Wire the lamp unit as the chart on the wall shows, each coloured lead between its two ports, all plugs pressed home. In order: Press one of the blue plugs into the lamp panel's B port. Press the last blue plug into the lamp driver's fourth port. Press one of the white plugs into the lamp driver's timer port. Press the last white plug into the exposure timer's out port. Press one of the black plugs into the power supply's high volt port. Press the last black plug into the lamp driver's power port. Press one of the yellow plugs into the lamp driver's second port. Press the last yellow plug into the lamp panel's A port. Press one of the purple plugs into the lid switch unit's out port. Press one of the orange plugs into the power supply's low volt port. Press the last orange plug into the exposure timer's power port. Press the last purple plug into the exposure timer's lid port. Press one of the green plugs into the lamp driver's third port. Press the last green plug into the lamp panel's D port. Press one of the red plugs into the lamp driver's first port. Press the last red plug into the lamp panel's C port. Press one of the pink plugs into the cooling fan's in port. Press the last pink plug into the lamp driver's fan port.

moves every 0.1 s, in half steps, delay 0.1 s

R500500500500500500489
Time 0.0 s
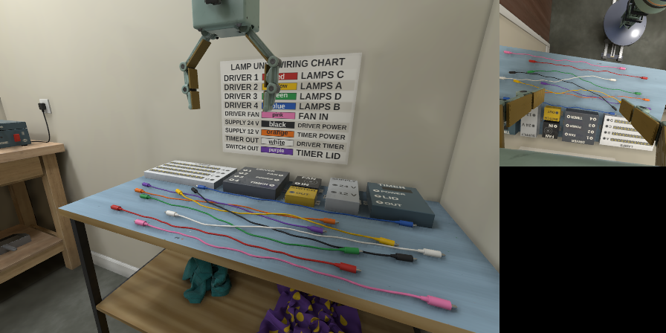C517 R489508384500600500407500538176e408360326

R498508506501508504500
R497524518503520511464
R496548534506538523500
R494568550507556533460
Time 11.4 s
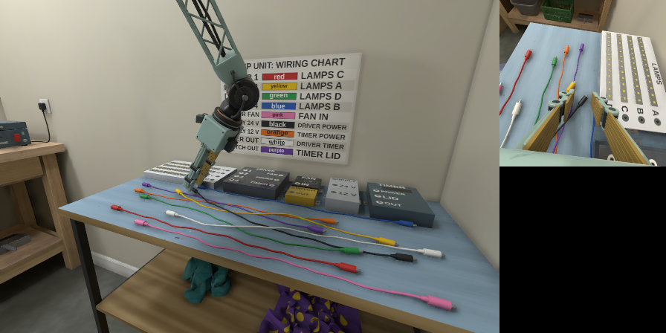C517 R454568432451585520539500592045e438407364

hold
R511498497496500491493
R523498494493500481480
R536498490488500471500
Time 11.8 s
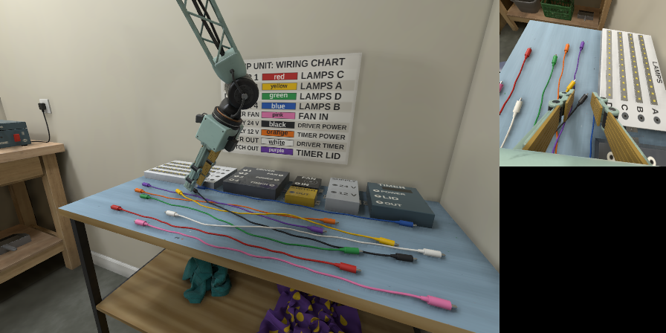C517 R456568431456588519539500592037e436404364

R546500486484500462479
R545502488483500460500
R542504493483500460500
R537512500484500462500
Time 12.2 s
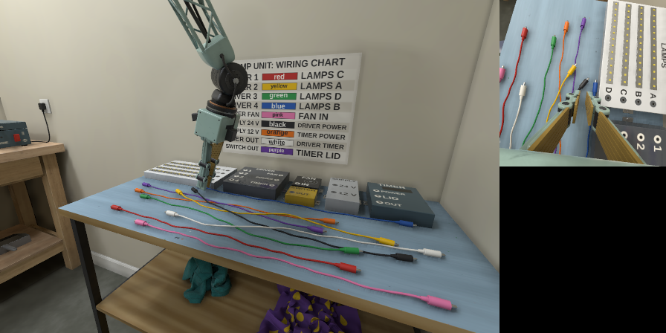C517 R466569428479597509539500592016e428398365

R527516506485498466500
R521514506488498471500
R517514507490500476500
R509506505
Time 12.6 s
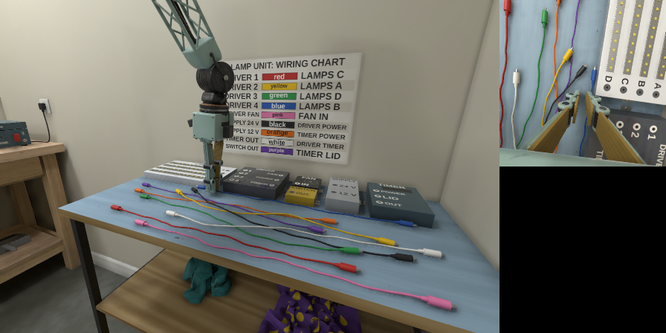C517 R471572429497600501538500592016e422398371

R503502503496500493500
hold
hold
hold
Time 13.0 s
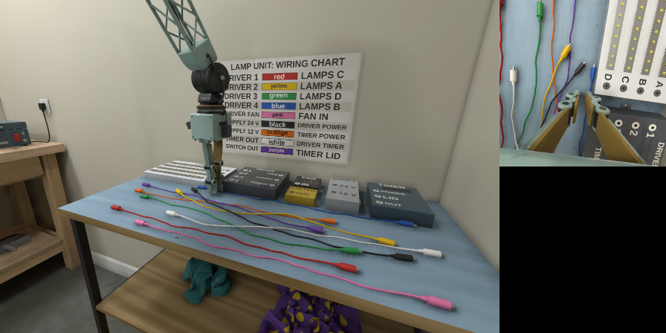C517 R471572430500600500538500592016e421398372

R501500504
R504502509501500498500
R505502510
R504500509
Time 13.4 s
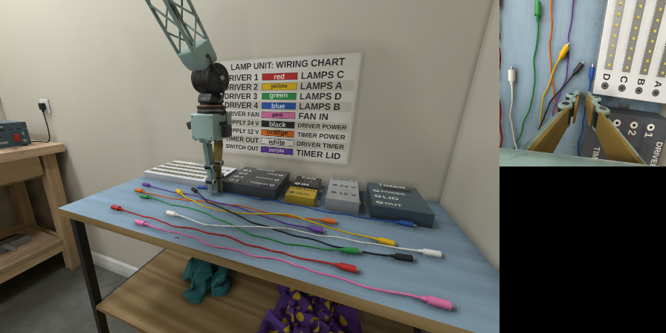C517 R472572431501600500538500592016e421398373

R504500509
R503502511
R502506507
R501508502
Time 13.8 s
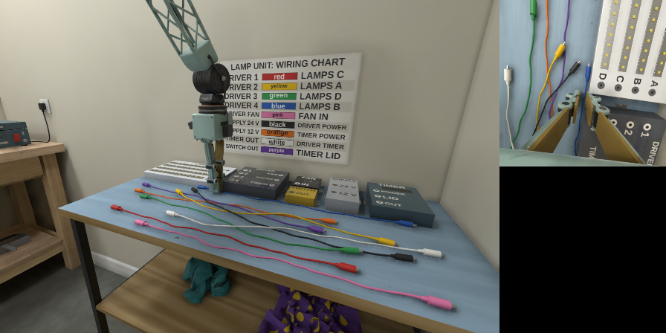C517 R472573433501600500538500592016e421400374

R502508501
R500508500
hold
R500500500
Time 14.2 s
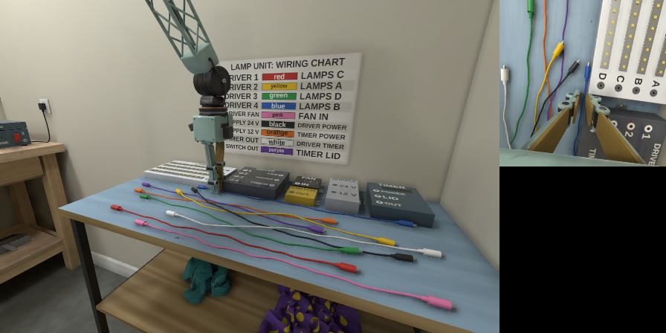C517 R472574433501600500538500592016e422400374

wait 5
R500500500500500500484
hold
R500502500499502502500
hold
hold
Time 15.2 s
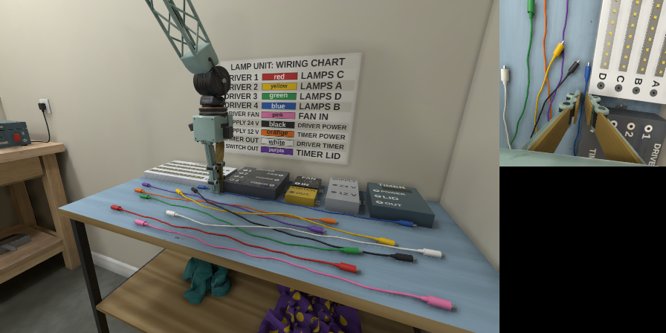C517 R472574433500600500539500592004e422401374

hold
hold
hold
R499482498
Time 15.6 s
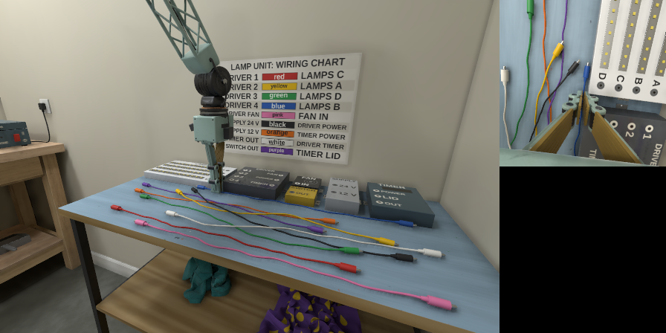C517 R472574433500600500539500592003e422401374

R498466493
R495462480
R498476472
R503500470
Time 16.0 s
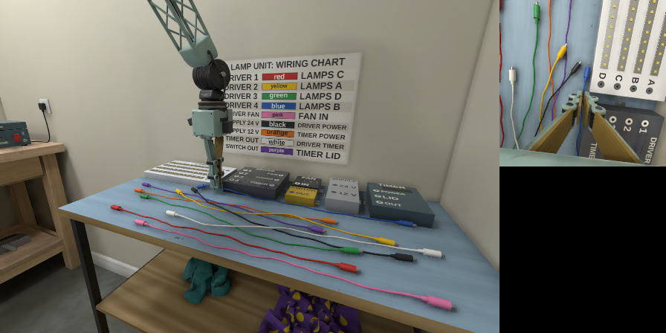C517 R472568430500600500539500592003e420395370

R509520476
R513532483
R513528491500500500520
R509516496
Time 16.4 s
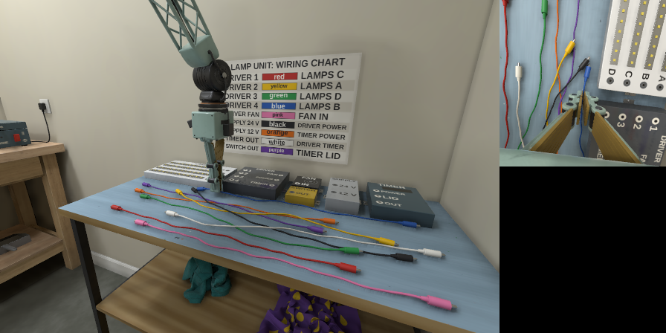C517 R474572426499600500539501592003e424398370

hold
hold
hold
hold
